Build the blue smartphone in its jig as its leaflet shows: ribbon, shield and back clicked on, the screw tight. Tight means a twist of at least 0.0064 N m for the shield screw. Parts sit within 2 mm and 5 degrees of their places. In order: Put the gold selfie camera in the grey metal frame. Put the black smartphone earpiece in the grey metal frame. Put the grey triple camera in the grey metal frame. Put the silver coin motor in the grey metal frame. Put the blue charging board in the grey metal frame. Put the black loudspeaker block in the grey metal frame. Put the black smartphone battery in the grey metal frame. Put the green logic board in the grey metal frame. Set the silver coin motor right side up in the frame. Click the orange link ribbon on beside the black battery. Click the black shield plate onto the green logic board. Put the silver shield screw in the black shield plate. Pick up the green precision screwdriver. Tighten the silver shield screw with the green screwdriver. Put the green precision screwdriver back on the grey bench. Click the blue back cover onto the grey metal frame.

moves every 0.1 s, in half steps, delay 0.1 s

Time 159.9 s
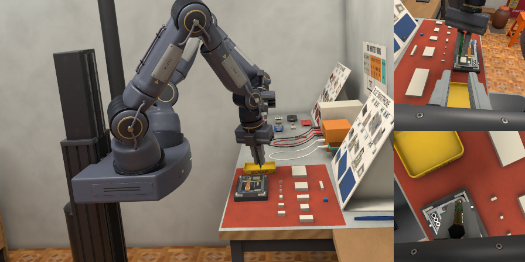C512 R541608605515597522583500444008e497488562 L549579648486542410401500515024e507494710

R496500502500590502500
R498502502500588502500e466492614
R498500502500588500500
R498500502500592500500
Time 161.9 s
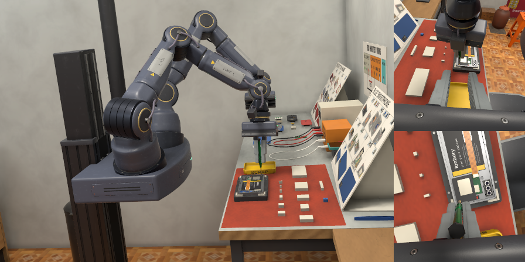C512 R542608606492596475404500528008e482507631 L549579648486542410401500515024e507494710

R498498498502488500500
hold
R498500500
hold
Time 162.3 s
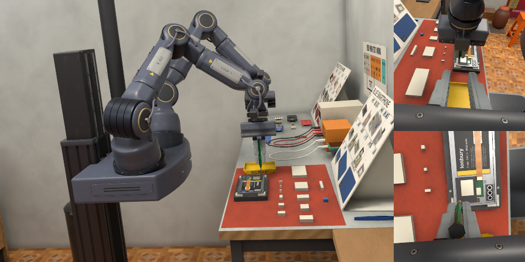C512 R542608606496597474401500515008e481505630 L549579648486542410401500515024e507494710

hold
R498498498
R498496498
R498492498
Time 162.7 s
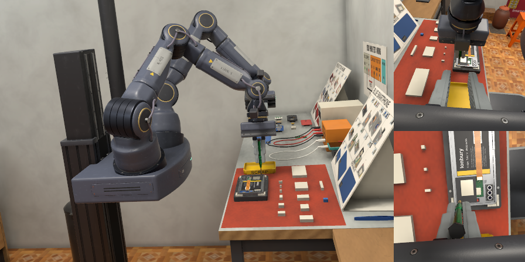C512 R542608606496597474401500515008e481505631 L549579648486542410401500515024e507494710

R498488500500496498500
R498490500500482498500
R496494498500462500500
R496498498500438500500
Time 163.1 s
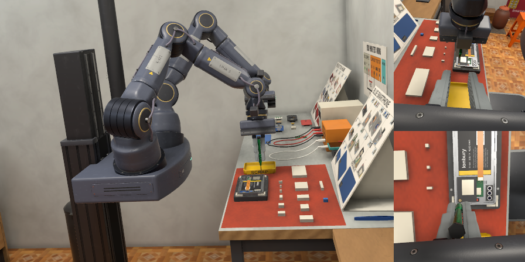C512 R542606606499597474400500502008e479503629 L549579648486542410401500515024e507494710

R496498498500416500500
R496498498500402500500
R496498498500392500500
R498498496500386500500
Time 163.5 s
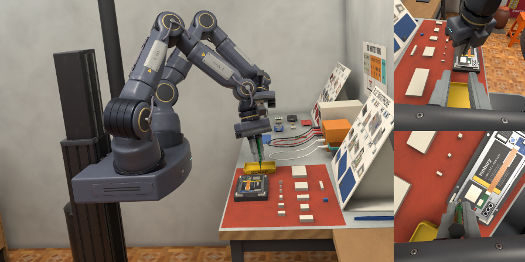C512 R541606606514597478415500447008e477496624 L549579648486542410401500515024e507494710

R498498496500386500500
R498498496500386500500
R496498498500386500500
R498498498500384500500
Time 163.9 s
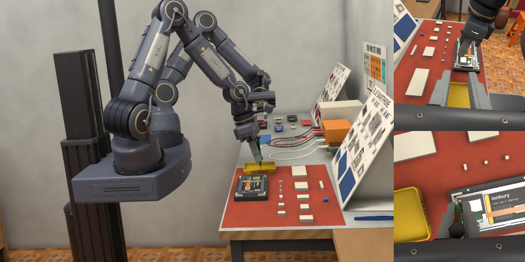C512 R541606605526597498492500400008e483484598 L549579648486542410401500515024e507494710

R498500498502386500500
R498500496502384500500
R500498496500384500500
R500498498500386500500e542532382
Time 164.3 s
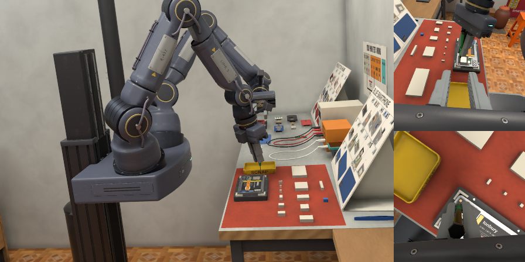C512 R541606605521597516560500420008e491483577 L550579648486542410401500515024e507494710

R500498498500386500500
R500498498500386500500
R500498498500384500500
R500500500500384500500
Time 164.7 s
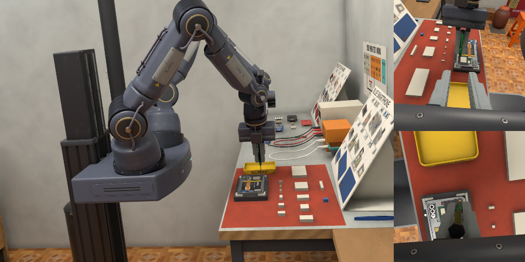C512 R542606605500597525600500499008e501494552 L549579648487543410401500515024e507494710

R500500500502384500500
R500500500500386500500
R500500500500384500500
R498500502500392500500
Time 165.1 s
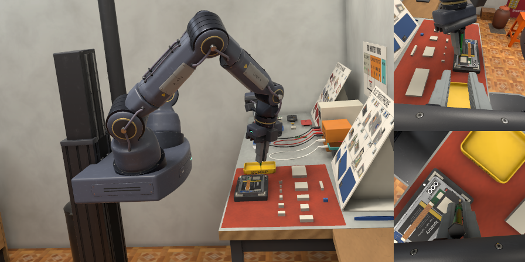C512 R542606605483597519575500566008e507502547 L549579648486543411401500515024e507494710

R498500502500406500500
R498500500500426500500
R498500500500446500500
R498498500500472500500
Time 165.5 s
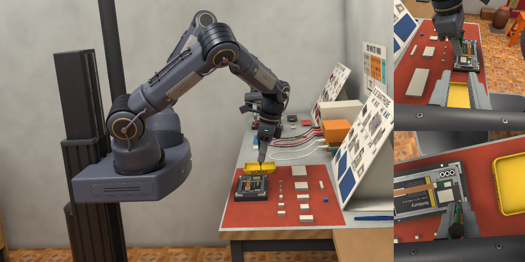C512 R542606605475597506523500597008e514509549 L549579648486542410401500515024e507494710

R498498500
hold
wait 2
R498502500500490500500
R496504500500482500500
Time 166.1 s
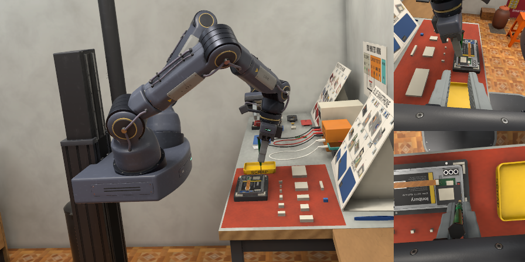C512 R542606605474597504515500599008e514510550 L549579648486542410401500515024e507494710

R498506498500486500500
R498504498
R498502498
R498502500
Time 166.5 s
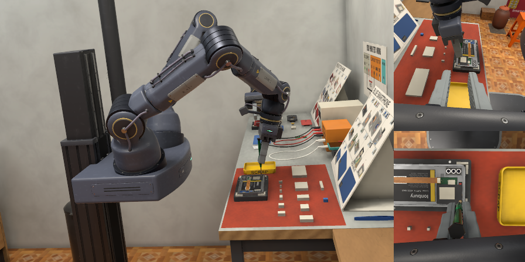C512 R542607605474596501506500600008e515511551 L549579648486542410401500515024e507494710

hold
hold
R498500498
hold
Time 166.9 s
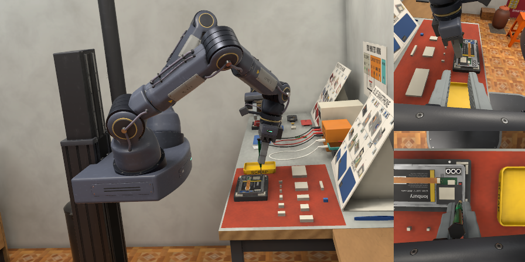C512 R542607605474596501506501600008e516511551 L549579648486542410401500515024e507494710

hold
hold
R498500502
hold
R498500504
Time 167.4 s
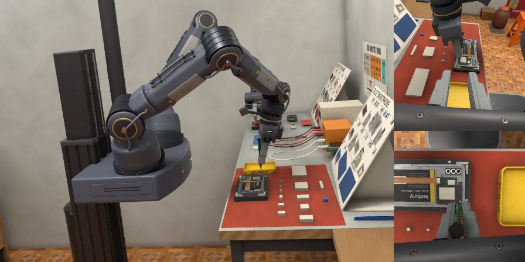C512 R542607605474596501507501600008e516511551 L549579648486542410401500515024e507494710

hold
R498498498
R496498496
R498498498502500500500
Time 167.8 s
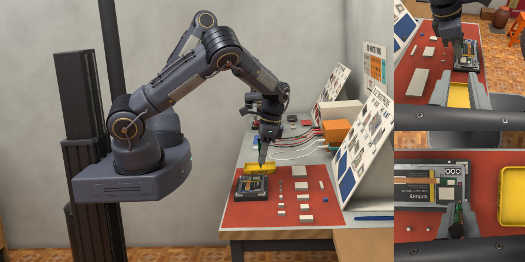C512 R542608605474596501507501600008e516511551 L549579648486542410401500515024e507494710

R500500502
R498500500
R496498498
R498498498
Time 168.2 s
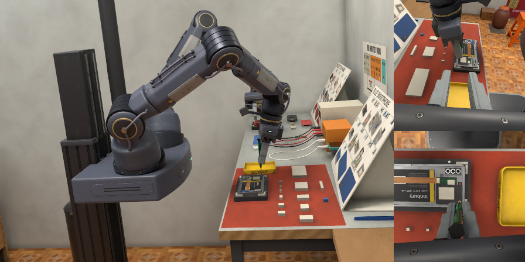C512 R542608605474596501506500600008e515511551 L549579648486542410401500515024e507494710

R500500500
R498500500
R494498500
R496500500
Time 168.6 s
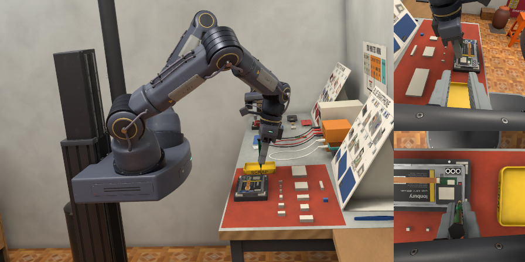C512 R542608605473596501506500600008e515511551 L549579648486542410401500515024e507494710

hold
hold
hold
R498500498500514500500
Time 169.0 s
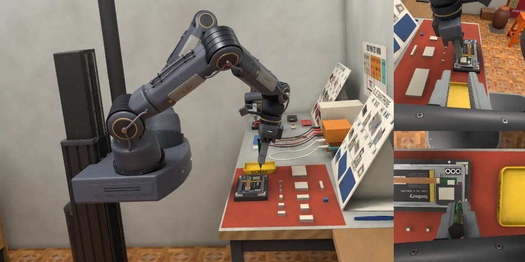C512 R542608605474596501506500600008e515511551 L549579648486542410401500515024e507494710

R498500498500532500500
R496500498502550500500
R496500498500564500500
R496500498500576500500
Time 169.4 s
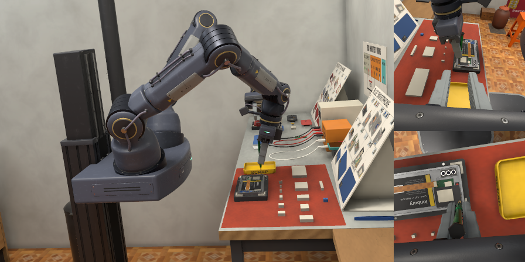C512 R542608605475597509532500595008e513509549 L549579648486542410401500515024e507494710

R496500498500584500500
R496500498500588500500
R496500498500590502500
R496500500500590502500
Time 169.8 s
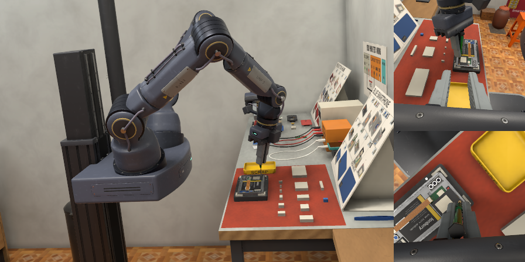C512 R542608605483597520576500565008e509504547 L549579648486542410401500515024e507494710

R496500500500590500500
R496500500500590500500
R496500500500590502500
R496500500500590502500e474460558
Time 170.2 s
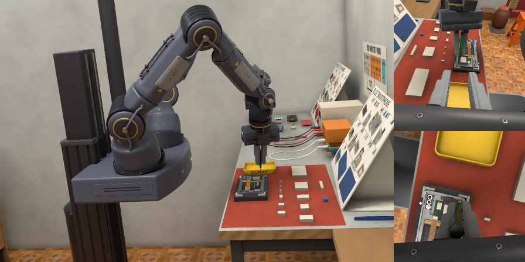C512 R542608605499596526600499506008e503496550 L549579648486542410401500515024e507494710

R496500500500590502500
R496500500500590500500
R496500500500590502500
R496500502500588502500
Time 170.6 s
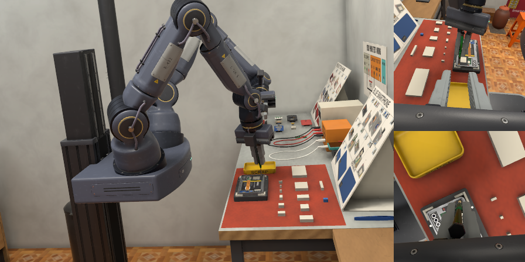C512 R541608605517596521578499438008e495486568 L549579648486542410401500515024e507494710

R498500502500590502500
R496500502500588500500
R498502500502588500500
R498500500502590500500
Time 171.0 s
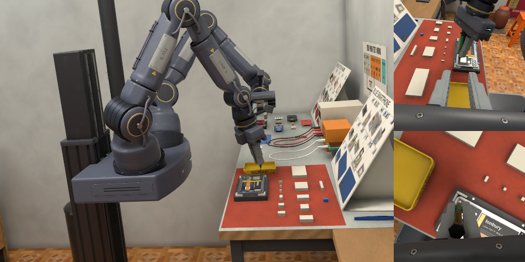C512 R541608605526596506526500403008e488483591 L549579648486542410401500515024e507494710

R498500500500590500500
R498500502500590500500
R498500500500590500500
R498502500500588500500
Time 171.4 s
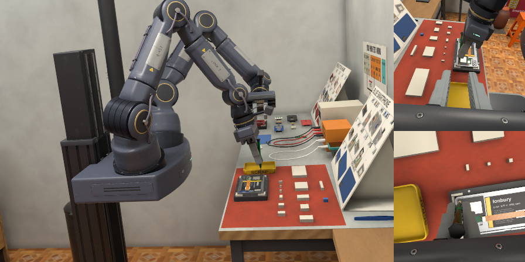C512 R541608605524596490461500408008e480488612 L549579648486542410401500515024e507494710

R498500500500588500500
R498500500500590500500
R498502500502590500500
R498502500502588500500e504552552
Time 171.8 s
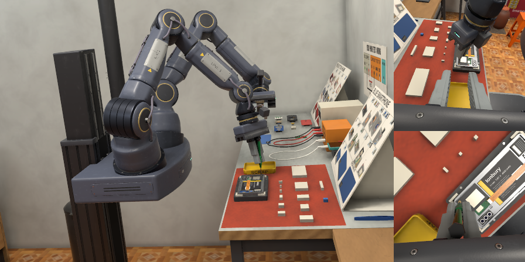C512 R542608605515596478418500443008e477495623 L549579648486542410401500515024e507494710

R498500500500588500500
R498500500500584500500
R498502500500572498500
R498500498502558498500
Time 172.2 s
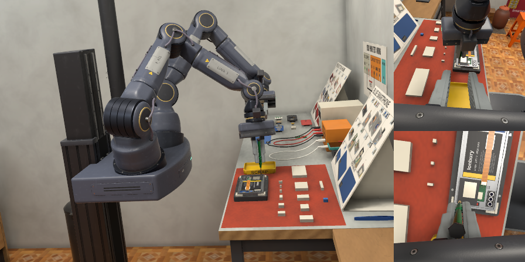C512 R542608606498596473400500509008e480507633 L550579648486542410401500515024e507494710

R498500498502538500500
R498500498502502500500
R498500500500472500500
R498498500500470500500
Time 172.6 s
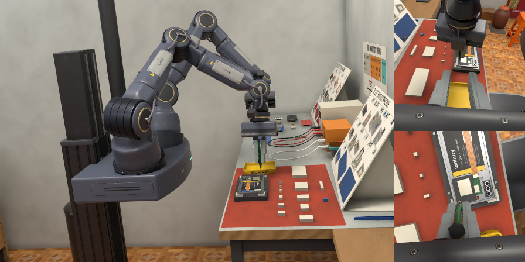C512 R542608605493596475404500528008e481508633 L549579648486542410401500515024e507494710

hold
hold
hold
R498496498
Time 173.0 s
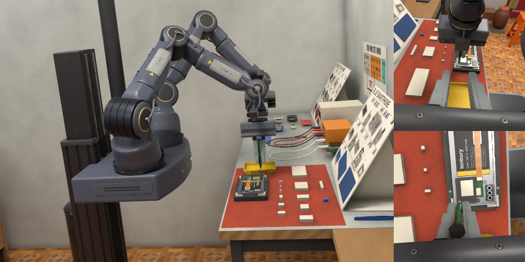C512 R542607606496596473401500515008e480507632 L549579648486542410401500515024e507494710

R498492498
R498488500500496500500
R496490498500480500500
R496494498500462500500
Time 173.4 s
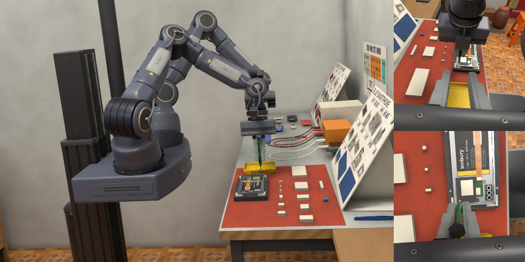C512 R542606606496596473401500513008e480506632 L549579648486542410401500515024e507494710

R498496498500438500500
R498498498500418498500
R496498498502400500500
R496498498500392500500
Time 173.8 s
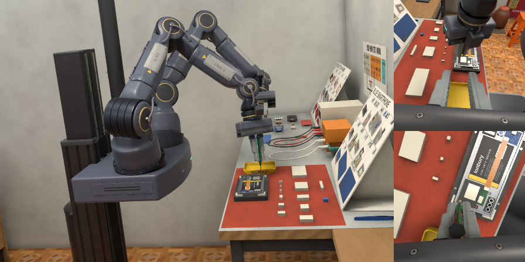C512 R541606606509596475406500465008e477500628 L549579648486542410401500515024e507494710

R498498498500386500500
R498500498500384500500
R498500498500384500500
R498498498500386500500
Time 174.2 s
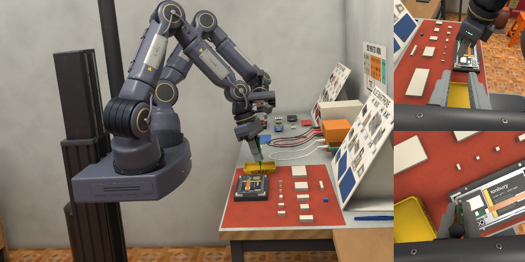C512 R541606605524596490462500408008e479488612 L549579648486542410401500515024e507494710

R498498498500386500500
R498498496502384500500
R498498496502386500500
R498498496500386500500
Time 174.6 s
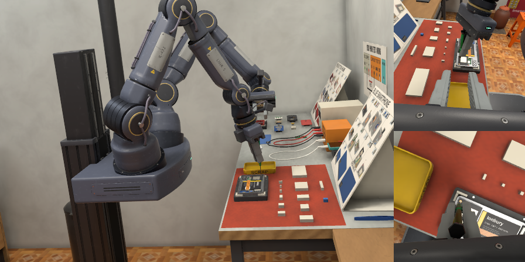C512 R541606605523596513550500414008e491483578 L549579648486542410401500515024e507494710

R500498498500384500500
R500498498500386500500e540542392
R500498498500386500500
R498500500500384500500
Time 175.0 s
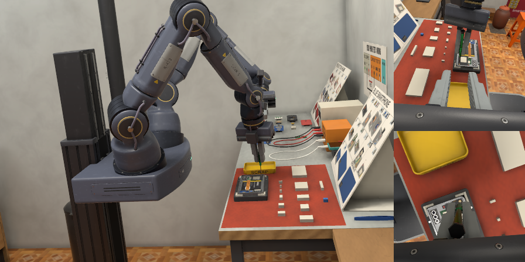C512 R542606605508597525595500469008e497488559 L549579648487543410401500515024e507494710

R498500500502386500500
R500500500502384500500
R500500500500382500500
R498500500500388500500e540544508
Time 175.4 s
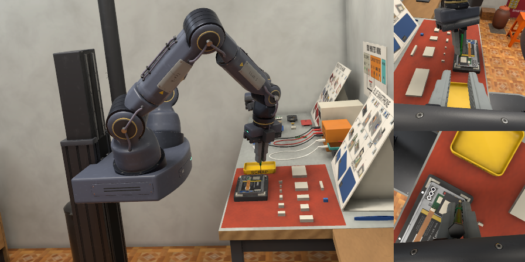C512 R542606605485596521581500558008e507502547 L549579648486543411401500515024e507494710

R498500500500396500500
R498500502500404500500
R498500500500424500500
R498498500500448500500
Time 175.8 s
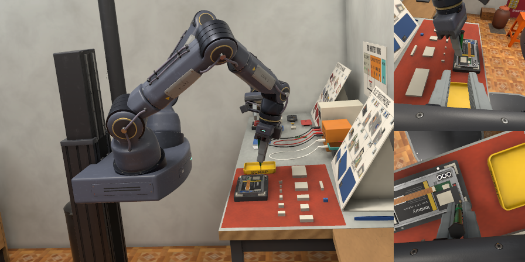C512 R542606605475596509532500595008e512507550 L549579648486542410401500515024e507494710

R498498500500472498500
R498500500500490500500
R498500498500498500500
hold
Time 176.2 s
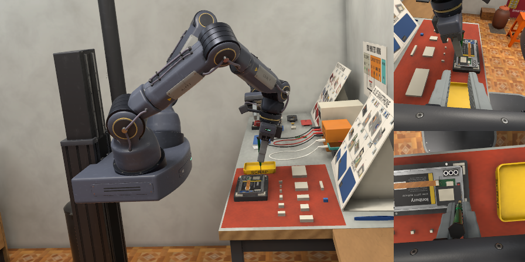C512 R542606605473596504515500599008e514509551 L549579648486542410401500515024e507494710

hold
R498502500500506500500
R498504500500508500500
R498504498500506500500
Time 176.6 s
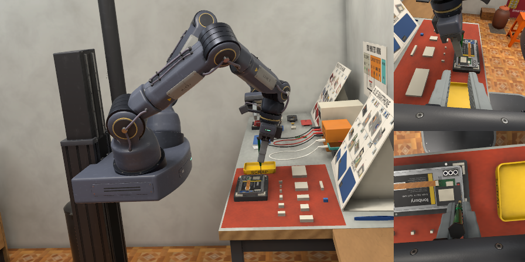C512 R542607605474596504518500598008e514509551 L549579648486542410401500515024e507494710

R498502498
R498502498
R498502498
hold
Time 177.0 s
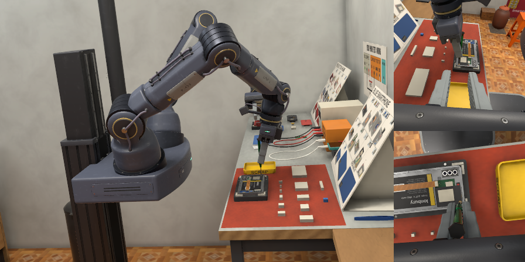C512 R542607605474596505519500598008e514509551 L549579648486542410401500515024e507494710

R498500500
hold
hold
R498500502
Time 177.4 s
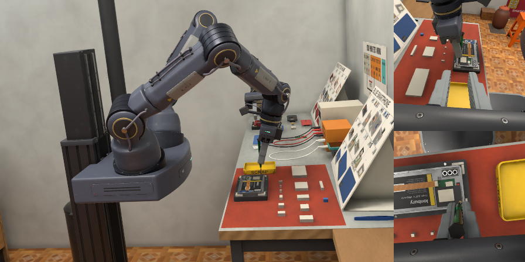C512 R542607605474596504518501598008e514509551 L549579648486542410401500515024e507494710

hold
R498500502
hold
R498498498
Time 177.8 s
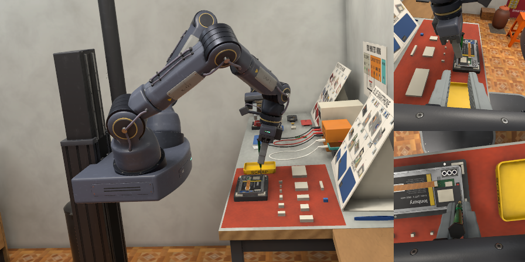C512 R542607605474596504518501598008e515509552 L549579648486542410401500515024e507494710

R498498496
R498498498
R500500502
R498500500
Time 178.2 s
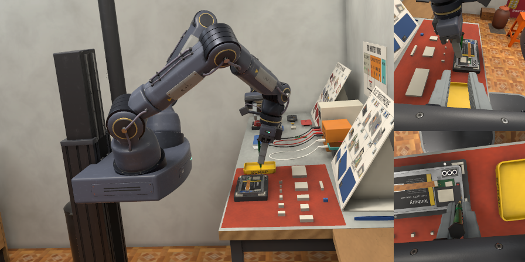C512 R542607605474596505518500598008e515509551 L549579648486542410401500515024e507494710

R496498498
R498498498
R500498500
R498500500
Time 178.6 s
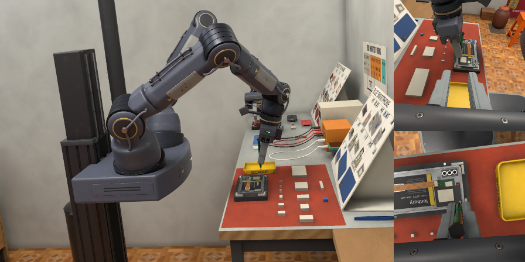C512 R542607605474596505518500598008e514509551 L549579648486542410401500515024e507494710

R494500500
R496500500
hold
R498500500
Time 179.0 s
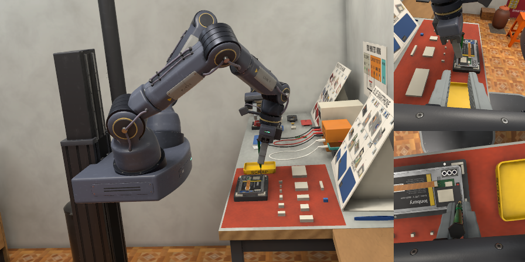C512 R542607605474596504518501598008e514509551 L549579648486542410401500515024e507494710

hold
hold
R498500498502514500500
R498500498502530500500
R496500498500550500500
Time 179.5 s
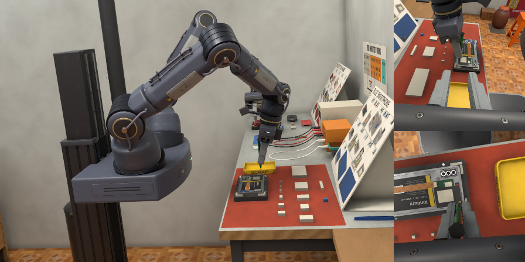C512 R542607605474596508528500596008e514509550 L549579648486542410401500515024e507494710

R496500498500564500500
R496500498500576500500
R496500498500584500500
R496500500500586502500
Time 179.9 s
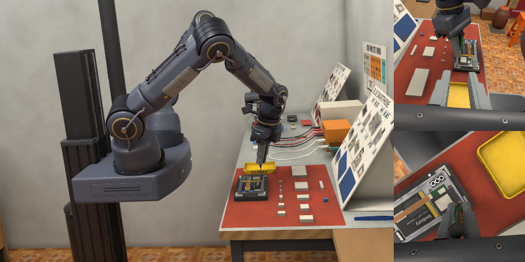C512 R542607605481596518567500574008e511505548 L549579648486542410401500515024e507494710

R496500500500586502500
R496500500500588502500
R496500500500588500500
R496500500500586500500
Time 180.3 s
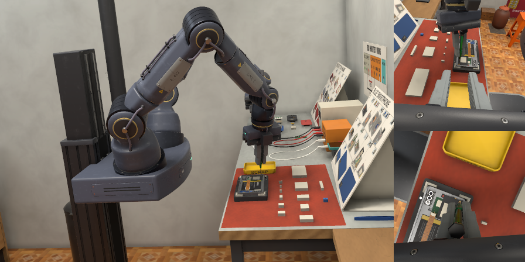C512 R542607605495596526598500521008e505498549 L549579648486542410401500515024e507494710

R498500500500586502500
R498500500500588502500
R496500500500588502500
R496500500500588500500
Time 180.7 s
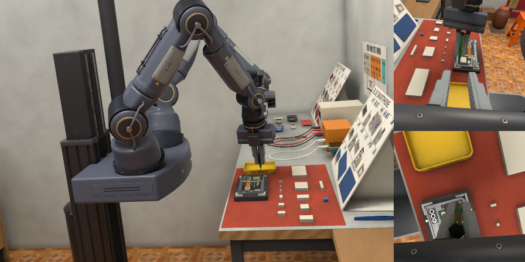C512 R542607605513596524588500452008e497488561 L549579648486542410401500515024e507494710

R496500500500586500500
R498500500500588502500
R498500500500588502500
R498500500500588500500
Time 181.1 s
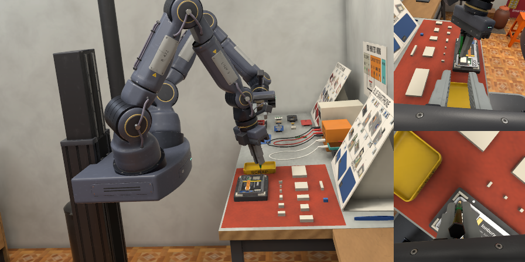C512 R541607605524596511543500410008e491483581 L549579648486542410401500515024e507494710

R496502500500588500500
R498500500500586500500
R498500500500586500500e462524610
R498502500500588500500
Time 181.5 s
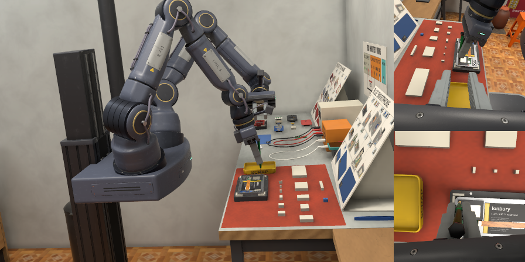C512 R541607605527596497489500401008e485484598 L549579648486542410401500515024e507494710

R498500500500588500500
R498500500500586500500
R498502500502588500500
R498502500500588498500
